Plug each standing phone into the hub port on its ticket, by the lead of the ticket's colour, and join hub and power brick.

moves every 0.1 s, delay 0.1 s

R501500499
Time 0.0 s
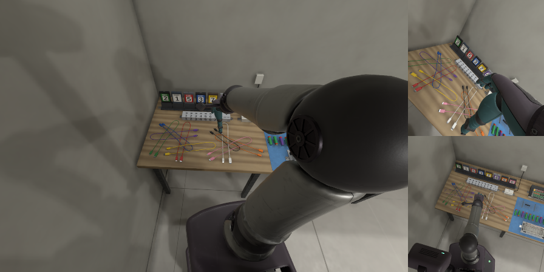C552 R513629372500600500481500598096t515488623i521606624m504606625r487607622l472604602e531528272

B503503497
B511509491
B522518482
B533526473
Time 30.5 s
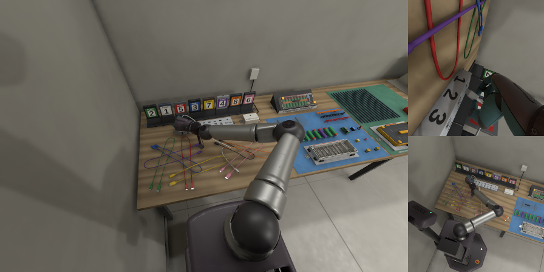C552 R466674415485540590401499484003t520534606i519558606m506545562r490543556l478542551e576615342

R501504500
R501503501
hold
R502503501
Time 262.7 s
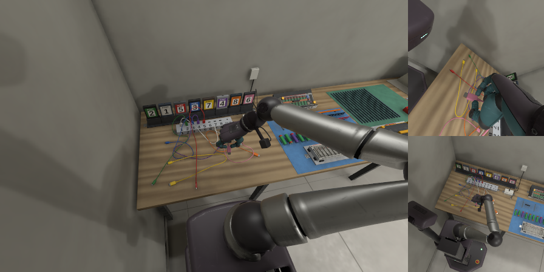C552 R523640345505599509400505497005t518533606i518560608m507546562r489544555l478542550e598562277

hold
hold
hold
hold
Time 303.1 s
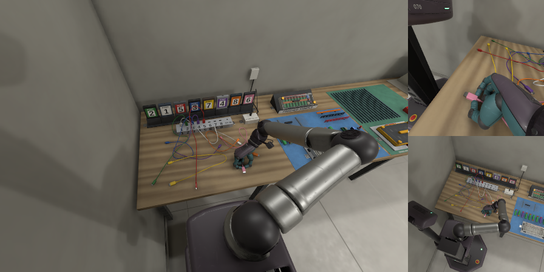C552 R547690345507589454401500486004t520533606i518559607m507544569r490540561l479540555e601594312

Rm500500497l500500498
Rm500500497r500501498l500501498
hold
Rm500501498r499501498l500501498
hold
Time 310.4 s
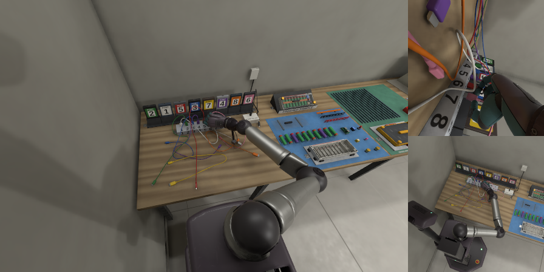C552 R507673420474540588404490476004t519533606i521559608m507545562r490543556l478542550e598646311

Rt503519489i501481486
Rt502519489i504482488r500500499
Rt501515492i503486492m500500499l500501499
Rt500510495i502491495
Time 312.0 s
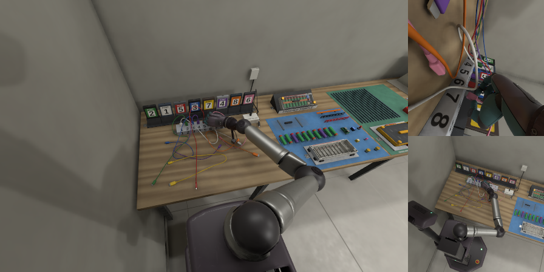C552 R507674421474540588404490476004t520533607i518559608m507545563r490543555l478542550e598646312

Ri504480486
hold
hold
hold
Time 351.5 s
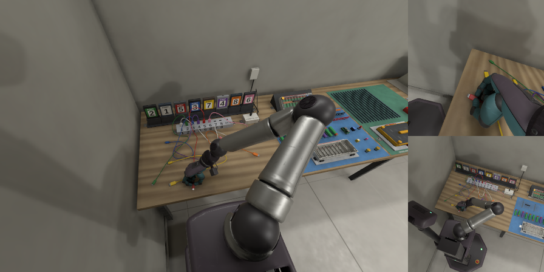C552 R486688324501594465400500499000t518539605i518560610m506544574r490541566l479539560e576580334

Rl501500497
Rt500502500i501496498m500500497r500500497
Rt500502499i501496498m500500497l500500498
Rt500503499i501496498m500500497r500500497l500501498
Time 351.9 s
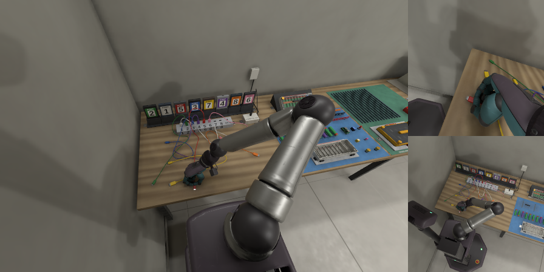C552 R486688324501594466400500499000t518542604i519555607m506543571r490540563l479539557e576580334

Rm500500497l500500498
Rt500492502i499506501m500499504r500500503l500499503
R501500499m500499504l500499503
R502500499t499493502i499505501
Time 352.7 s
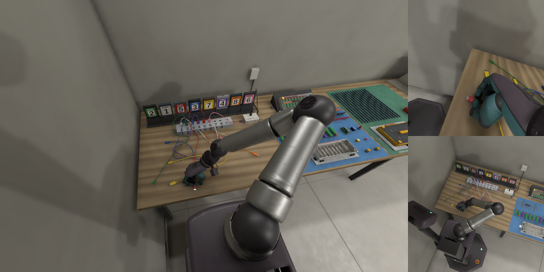C552 R486688324501594466400500499001t518536605i518560608m507543573r491540565l479538559e576580333

R502504498t499496503l500501500
R502505498
R501505498t499495504
R501506498
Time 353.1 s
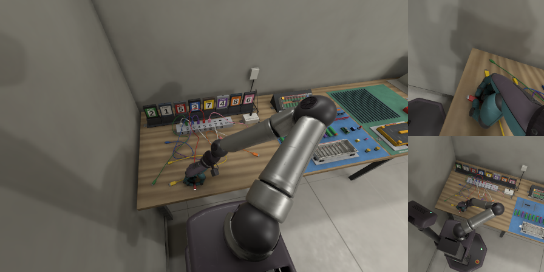C552 R487689323501594466400500499000t518536604i518560608m507543574r491540566l478539559e576580333

Rt498494505
Rt498493505
Rt498493506
Rt498492506
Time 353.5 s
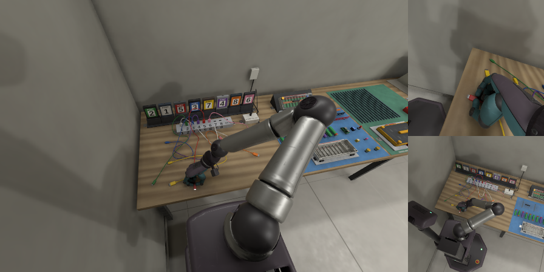C552 R487689324501594466400500499000t518536603i518560608m507543574r491540566l478539559e576581334

Rt498492507
Rt497492507
R500500499t497492507
Rt497491507
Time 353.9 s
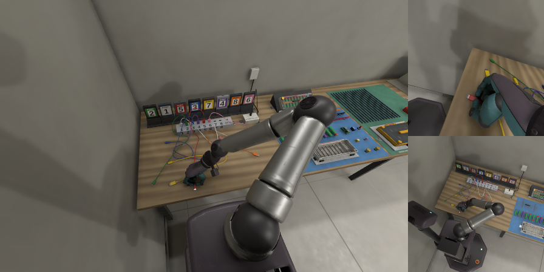C552 R487689324501594466400500499001t518536603i518560608m507543574r491540566l478539559e576580334

hold
Rt497492505
hold
R500500499t498493503
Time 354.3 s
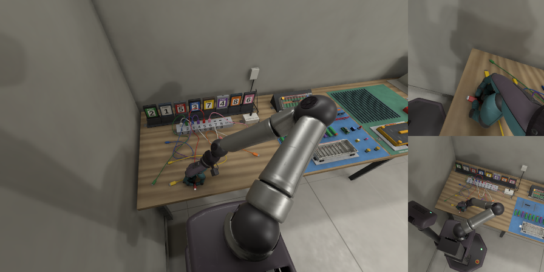C552 R487688324501594466400500499003t517534606i518560608m507543574r491540566l478539559e576580333

Rt498494503
Rt498497501
Rt501503499
Rt502505498
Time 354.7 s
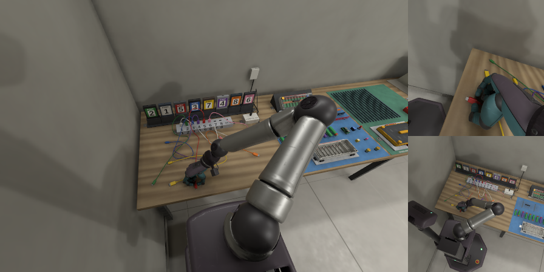C552 R487688323501594466400500499008t515529608i518560608m507543574r491540566l478539559e576580333

Rt502503499i500501500
R501502499
R502506498
R502507498
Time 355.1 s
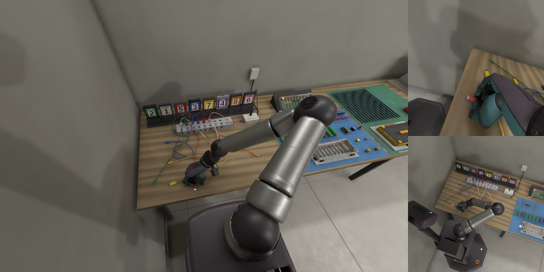C552 R487689323501594466400500499005t517532607i518561608m506543574r491540566l478539559e576580333

hold
hold
hold
Rt500504500i500495500
hold
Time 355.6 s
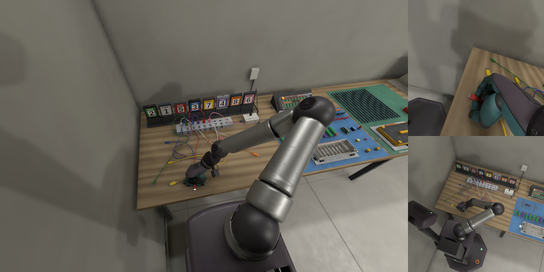C552 R487690323501594465400500499005t518533606i518561608m506543574r491540566l478539559e576581334

Ri501495500
Rt500505497i501495497m500500499l501500499
R501502499t502514491i503487491m500500497r499500497l501500497
Rt502521486i504481485
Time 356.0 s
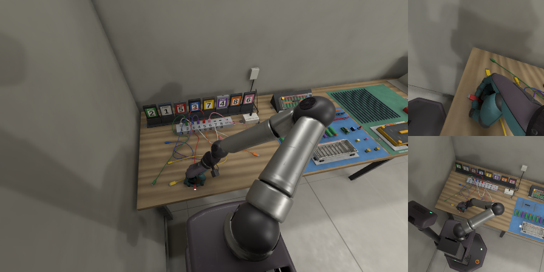C552 R487690323501594466400500499001t518534607i519558608m507543574r491540566l479539559e576581334

Rm500500497r500500497l500500497
Rt503522486i505479486m500500497r500500497
R500502499t502522486m500500497l501501498
Rm500500497r500500497l501501498
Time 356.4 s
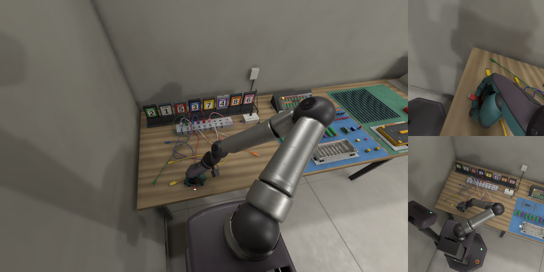C552 R487690323500594465400500499001t518535606i519558608m507544569r490540561l479539555e577582334

hold
Rm500500497r500501497l500500498
hold
Rm500500497r500501498l500501498
hold
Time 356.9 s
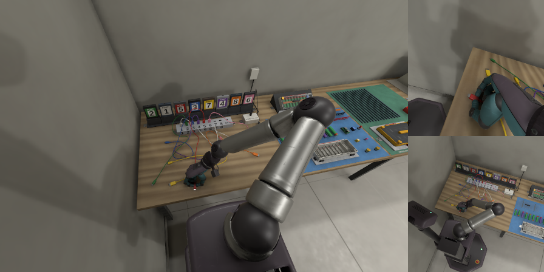C552 R487690323500594466400500499001t518535606i518558608m507544564r490541557l479541552e577582334

hold
R500499499m500501499r499501499l500501499
R501497499
R501491501502500500500
R502483503503500500500t502520487i505481486r500501499
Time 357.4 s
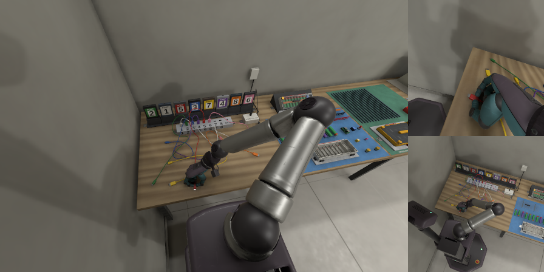C552 R487690323500594466400500499001t518535606i518558608m507544563r490542556l478542551e577581334

R504471508507499501500t501516490i503484489m500501499l500500499
R507462513510499501500t501512493i503488492m500501498r500501499
R509454521515498502500t500510494i502490493m500501499r500501499
R511450527519497502500r500501500
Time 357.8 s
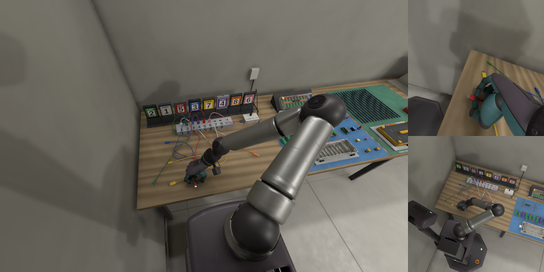C552 R488683326500596471400500498001t518535606i521558608m507545562r490543555l478542550e578575328

R511448534522496503500t501511494i498489493m500500501l500500501
R510448538524496503500t503513493i502487491
R507449541524496503500t503516491i503485490
R505451544524496503500t503518490i504483489
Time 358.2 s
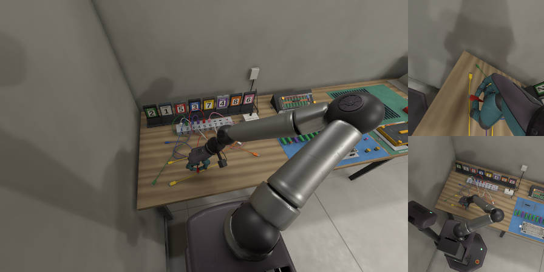C552 R491667336498600493400498495002t517535606i518558608m507546562r490544555l478542551e583563315

R502453548524496503500t502520488i504481487
R499455551524497503500t503522486i504479485
R496459553524497503500t502520488i504481486l501500500
R492462555524497503500t502516491i503484489r500500499l501500499
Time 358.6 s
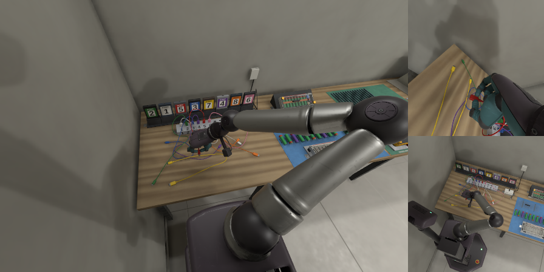C552 R492652352495598518401497490002t518535606i519558608m507546562r490544556l478542551e585559305

R489467557524497503500t501511494i502488492m500500499
R486471559524496502500t502510495i502489493
R482476560525496503500t501510495
R479481560525497503500t501511494m500500501r500500501l500500501
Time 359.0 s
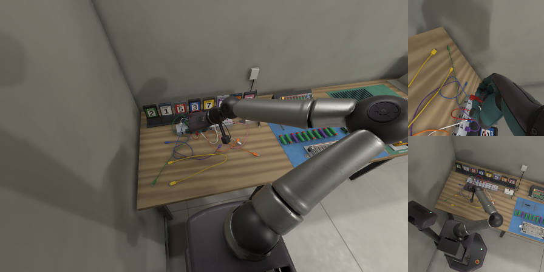C552 R489641371492590542401498486002t518535606i518558608m507546561r490543555l478542550e584559306

R477486560525497503500
R475491560525498503500t501513493i502486491
R473495559525498504500t502515492i503484490
R471499558525498504500t502518490i503483488
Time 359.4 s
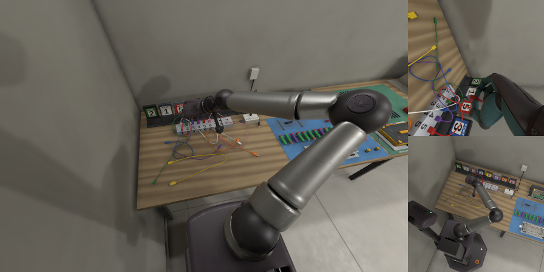C552 R483636391488576564402500482002t518535606i519558608m507546562r490543556l478542551e580561315

R470502557525498504500t503520488i504481486
R470504556525498504500t503522486i505479484
R472508553523498504500
R475511549520499503500
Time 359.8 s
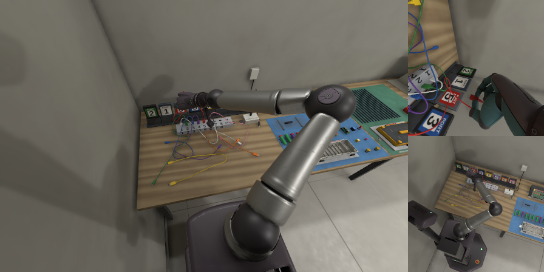C552 R474635410484556581402501480002t518535606i518558608m507546562r490543556l478542551e573567327

R479515543516499503500
R484517537511499502500
R489518530
R493516523t502520488i504481486
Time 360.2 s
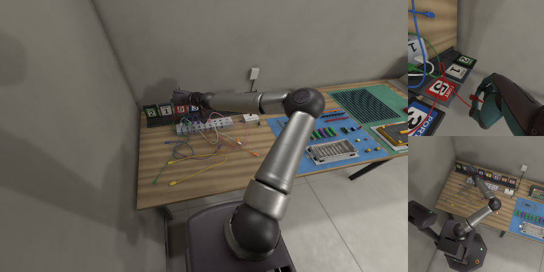C552 R467638425481539590402502479002t518535606i518558608m507546562r490543556l478542551e568578338

R496513516502500500500t501516491i503484489m500500499r500500499l500500499
R498510511t501511494i503488492
Rt501509495i502489493
Rl501500500
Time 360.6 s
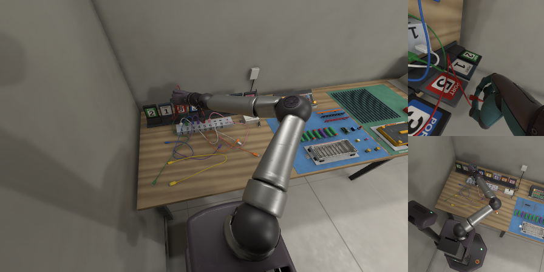C552 R465643432481537591402502478001t518535606i522558608m507546562r490543555l478542550e567587342

Rm500500501
R500500499
hold
hold
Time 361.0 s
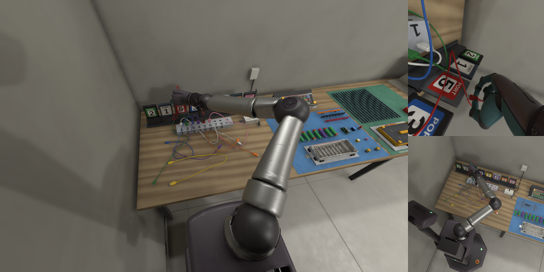C552 R465644433481536591402503478002t518535606i522557608m507546562r490543555l478542550e567589343

hold
hold
hold
hold
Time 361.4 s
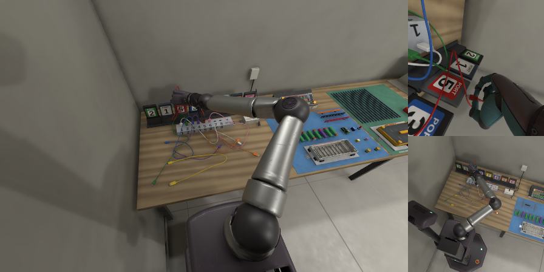C552 R465644433481536591402503478002t518535606i522557608m507546562r490543555l478542550e567589343

hold
hold
Rt503510495r499500501l500500501
hold
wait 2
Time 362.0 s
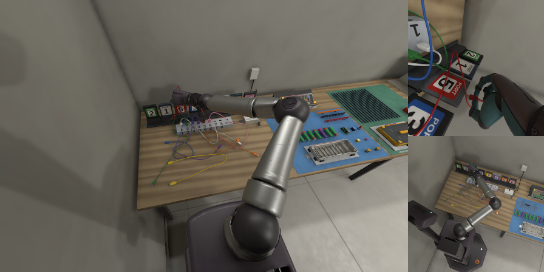C552 R465644433481536591402503478002t519535606i522557608m507546562r490543556l478542551e567589343

hold
hold
hold
R501499497
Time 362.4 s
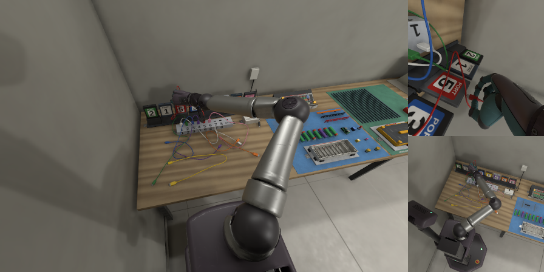C552 R465644433481536591402503478002t519535606i522557608m507546562r489543556l478542551e567589343

R501499495
R501501494
R499503495
R496503498
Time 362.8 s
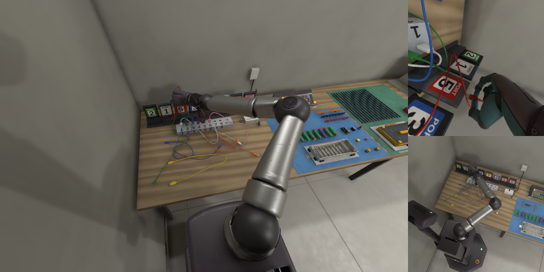C552 R465644432481536591402503478002t519535606i522557608m507546562r489543556l478542551e567588342

R492501501
R490500502t502511495i499488492
R490500501t503513494i500486491m500499500
R495499500t502511495i498488492r500500499
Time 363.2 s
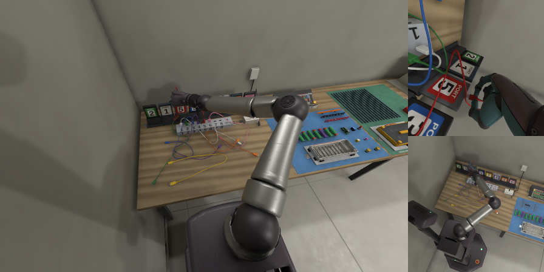C552 R463644432481536591402503478002t519535606i523557608m507546562r489543556l478542551e565587343

R501498500t502510495i498489492
R506497500i501490494
R508497500
hold
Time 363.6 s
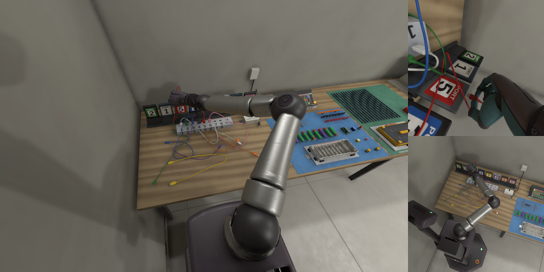C552 R462644432481536591402503478002t520534607i519557608m507545562r489543556l478542551e564587343

hold
hold
hold
hold
hold
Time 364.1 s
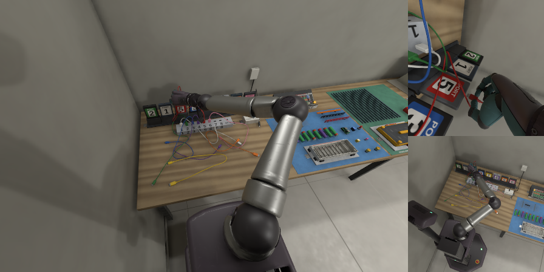C552 R464644433481536591402503478002t520534607i519557608m507545562r489543556l478542551e565588343

hold
R501499498
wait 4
R501500499500500504500
R503500499501500507500
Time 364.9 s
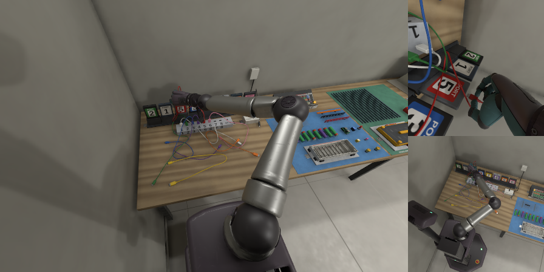C552 R464644432480536591402502478002t520534607i519557608m507545562r489543556l478542551e566588343

R505502499501500509500
R505502500501500508500
R503503499
R502503500
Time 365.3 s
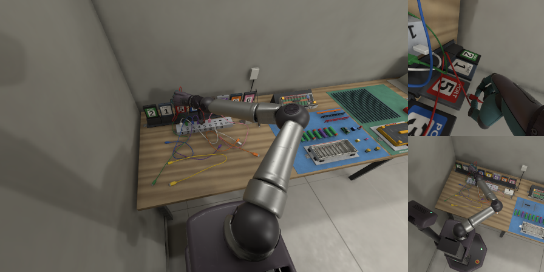C552 R465645432478534591403495478002t520534607i519557608m507545562r489543556l478542551e570596343

R501502499
hold
hold
R500501499t500512494
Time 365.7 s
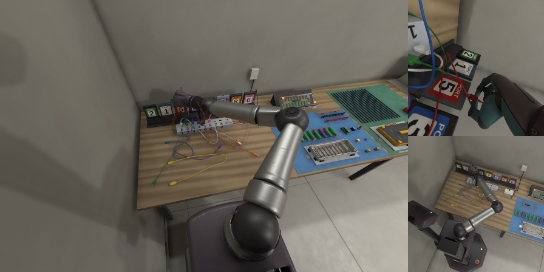C552 R465645432477533591403493478002t520534607i519557608m507545562r489543556l478542551e572600343

Rt500514492i502487492
Rt501516491i503485491
Rt501518489i503483488
Rt502520488i504482487
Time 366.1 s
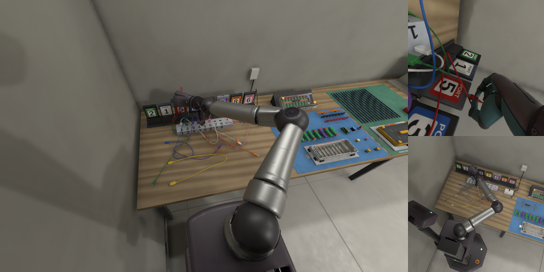C552 R465646433477533591403493478002t519535607i518557608m507545562r489543556l478542551e572600343

Rt502519488
Rt501515492i503486491m500501499l500500499
Rt501514493i503487492
Rt500510495i502490494
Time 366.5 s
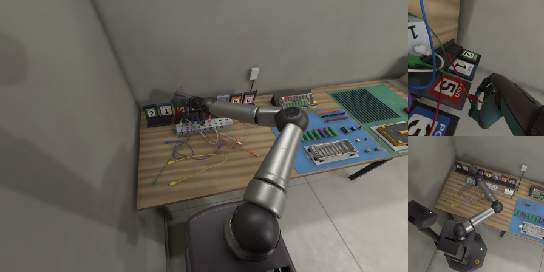C552 R465646433477533591403493478002t520535607i518557608m507546562r490543555l477542550e572600343

Rl501500500
R500500500m500499501
R499500501l501500501
R498501502
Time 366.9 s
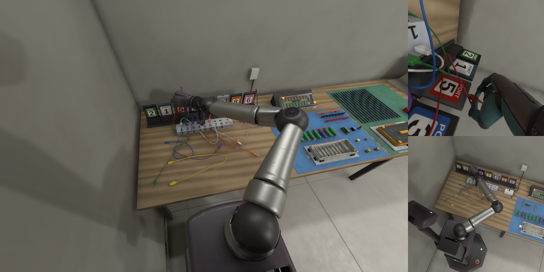C552 R465646433477533591403493478002t519534607i518557608m507545562r490543555l478542550e572600343

Rt500512493i502488492
R499501500t501515492i503486491
R501501499t502516491i501484488
Rt504518489i497482486
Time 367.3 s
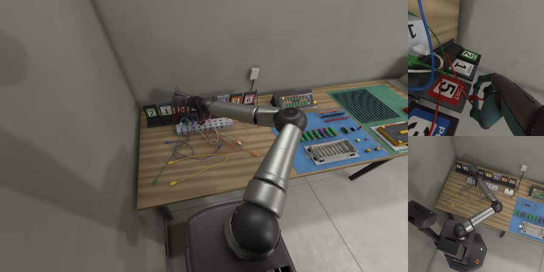C552 R465646433477534591403493478001t517535606i520558608m507545562r490543555l478542551e571601344

Rt504516491i502484489
R500499499t503512494i502489493m500501499l500500499
Rt503510495i502490494
Ri502490494
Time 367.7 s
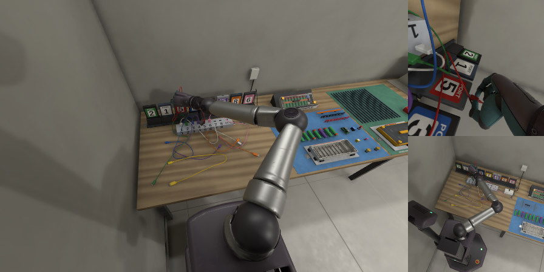C552 R465646433477533591403493478002t518534607i518557608m507545562r490543555l478542550e572601343

Rt502513493i502488492m500500501l501500501
Rt502515492i502486491
R500500499t502513493i503488492
Rt502515492i503486491
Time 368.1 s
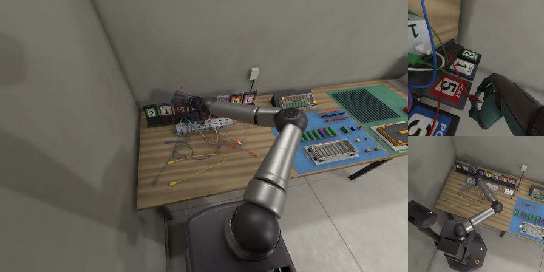C552 R465646433477533591403493478002t519534607i518557608m507546563r490543555l478542551e572601343

Rt502517490i503484489
Rt502519489i504483488
Rt503521487i504481486
Rt503522486i504480485
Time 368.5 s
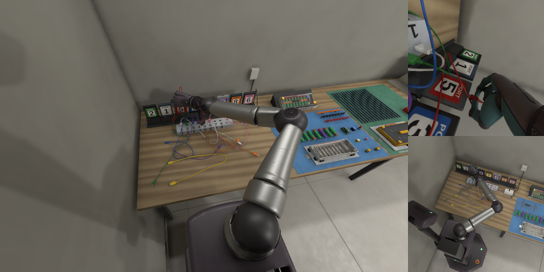C552 R465646433477533591403493478002t519535606i519557608m507546563r490543555l478542551e572601343

R498500498501498500500
R498500498501495499500
R499501499501492497500
R500501500502490496500
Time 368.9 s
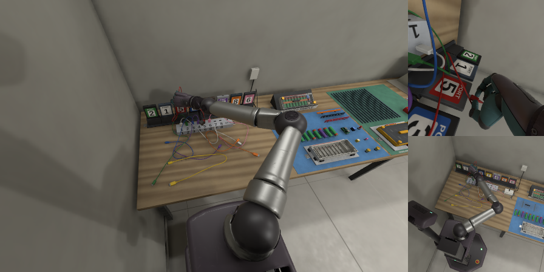C552 R464646433475533591403494475002t518534607i518557608m507546563r490543555l478542551e573604343

R500501500502494496500
R500501499501500497500
R498502498501506498500
R497503497500510499500e469402505
